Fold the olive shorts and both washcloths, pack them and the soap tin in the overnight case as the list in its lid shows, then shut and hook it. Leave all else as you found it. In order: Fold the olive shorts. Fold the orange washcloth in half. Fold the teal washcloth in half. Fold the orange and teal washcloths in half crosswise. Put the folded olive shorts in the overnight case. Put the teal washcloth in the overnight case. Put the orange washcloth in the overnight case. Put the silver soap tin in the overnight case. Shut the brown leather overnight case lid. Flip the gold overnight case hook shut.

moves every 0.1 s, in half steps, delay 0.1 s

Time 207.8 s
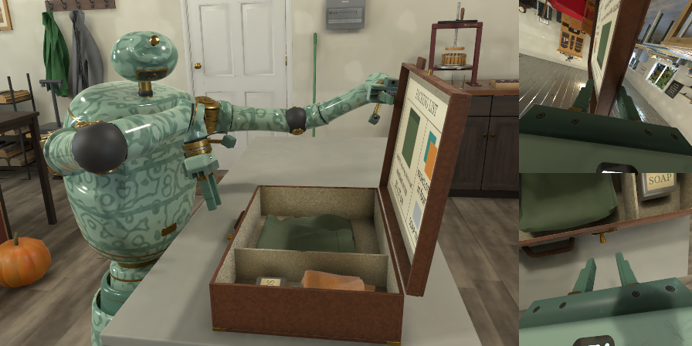C518 R471604495523596483485486402036e428551439 L587550537500501400600509500041e528580620

L453490507496506478500
L449490508496506478500
L449494508496506478500
L447496509496506478500
L446498507496506478500
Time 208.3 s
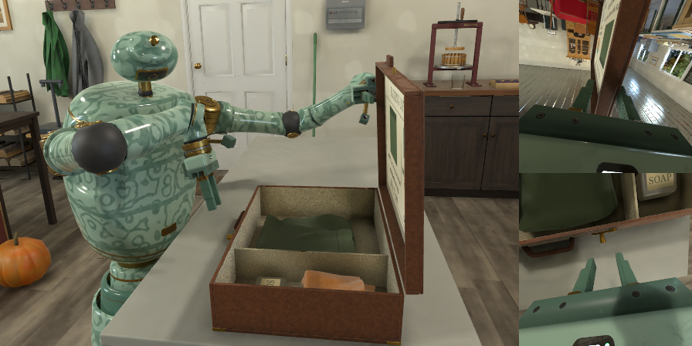C518 R471604495523596483485486402036e428551439 L574548539496499400599488496040e524585629

L448500506498506477500
L449504508498506477500
L447506509498506477500
L447508509498508477500
L450510509498508477500
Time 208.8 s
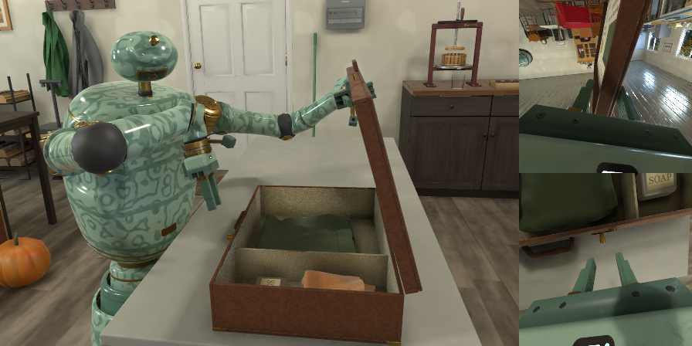C518 R471604495523596483485486402036e428551439 L560550541491498400594466492040e519589638

L450512509498506477500
L449514508498506477500
L451516508501508477500e484514519
L453518507501508477500
L453522507501506477500
